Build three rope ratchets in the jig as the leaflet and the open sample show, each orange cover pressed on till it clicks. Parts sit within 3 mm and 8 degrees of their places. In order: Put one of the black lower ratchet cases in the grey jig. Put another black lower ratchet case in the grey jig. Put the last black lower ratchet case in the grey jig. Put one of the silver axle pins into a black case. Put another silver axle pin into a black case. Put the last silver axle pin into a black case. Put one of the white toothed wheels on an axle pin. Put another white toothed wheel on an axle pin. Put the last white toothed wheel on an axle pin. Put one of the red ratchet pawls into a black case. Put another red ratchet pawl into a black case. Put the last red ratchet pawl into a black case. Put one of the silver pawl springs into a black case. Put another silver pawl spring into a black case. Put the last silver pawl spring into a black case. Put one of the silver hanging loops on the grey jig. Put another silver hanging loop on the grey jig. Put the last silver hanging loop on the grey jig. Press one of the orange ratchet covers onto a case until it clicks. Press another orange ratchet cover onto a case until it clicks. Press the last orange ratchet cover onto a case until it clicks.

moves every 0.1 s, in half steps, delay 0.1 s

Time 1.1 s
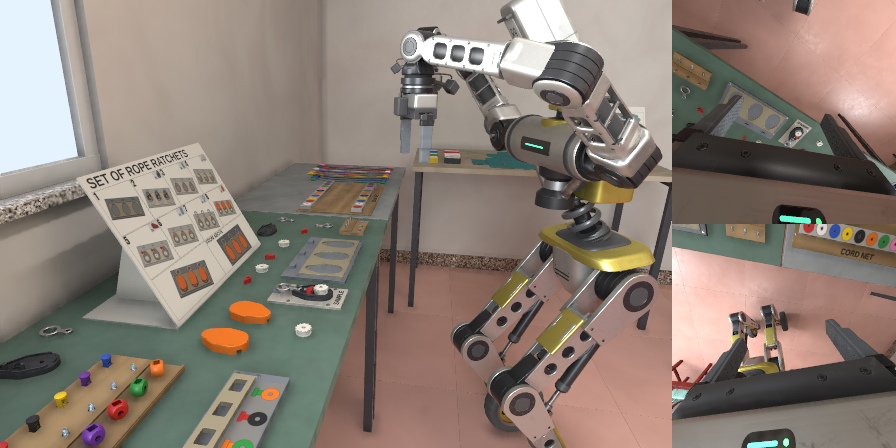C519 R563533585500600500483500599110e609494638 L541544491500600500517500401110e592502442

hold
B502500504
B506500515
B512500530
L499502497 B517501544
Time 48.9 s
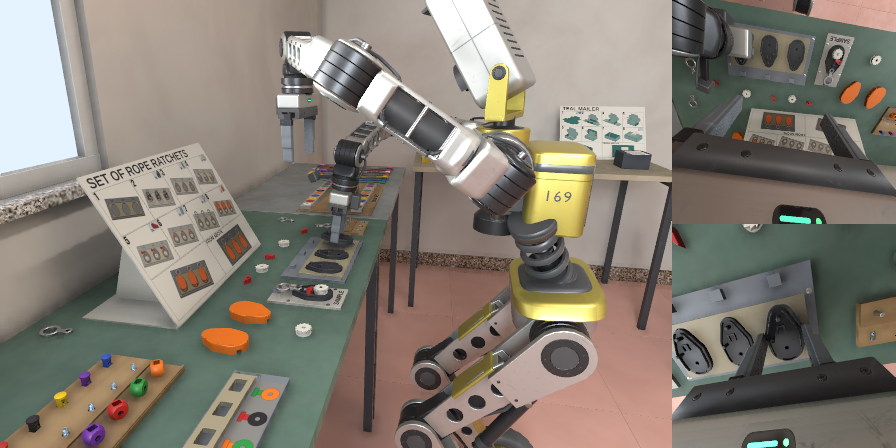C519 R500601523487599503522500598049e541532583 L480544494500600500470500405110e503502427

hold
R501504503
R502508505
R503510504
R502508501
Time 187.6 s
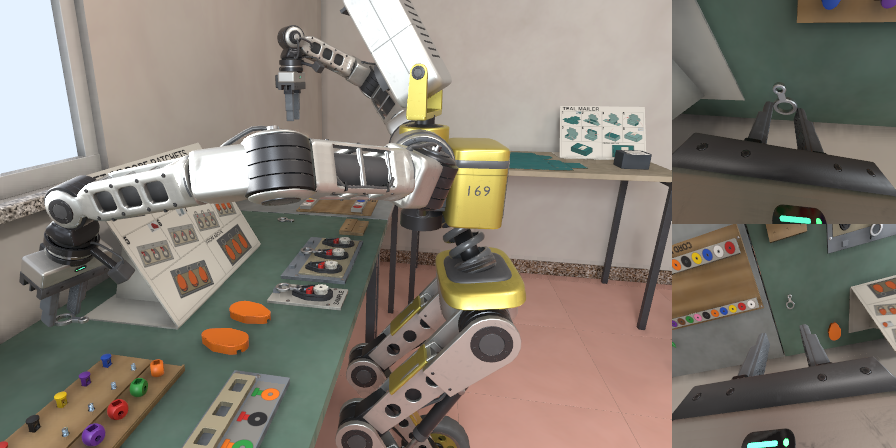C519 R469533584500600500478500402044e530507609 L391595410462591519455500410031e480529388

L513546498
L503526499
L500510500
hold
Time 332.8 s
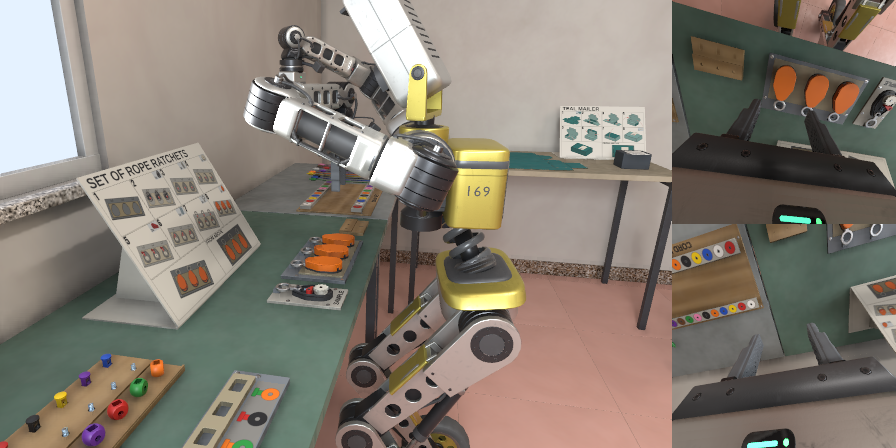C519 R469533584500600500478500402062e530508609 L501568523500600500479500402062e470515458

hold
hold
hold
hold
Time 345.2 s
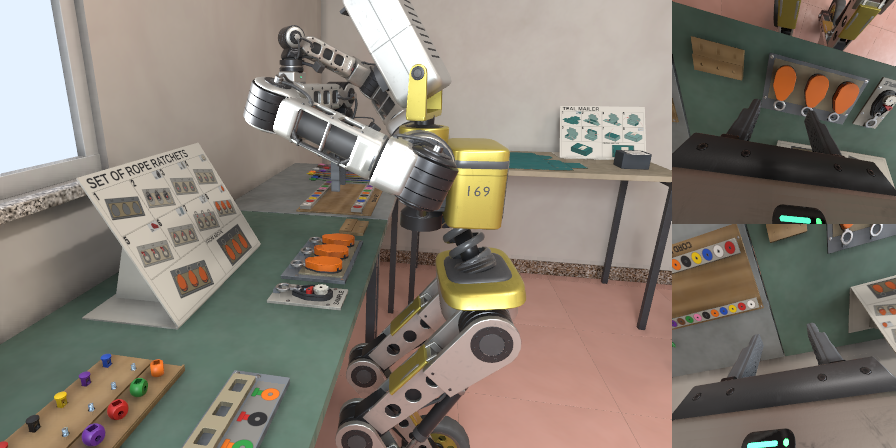C519 R469533584500600500478500402062e530508609 L501568523500600500479500402062e470515458

hold
hold
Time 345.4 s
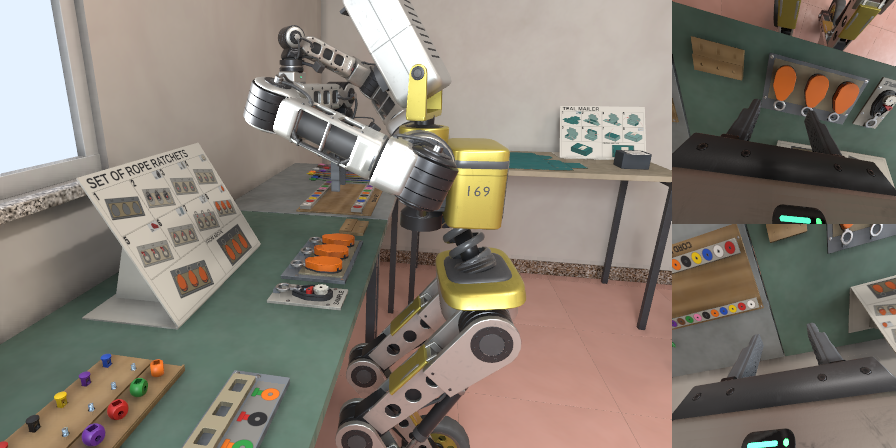C519 R469533584500600500478500402062e530508609 L501568523500600500479500402062e470515458

hold
hold
hold
hold
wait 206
done
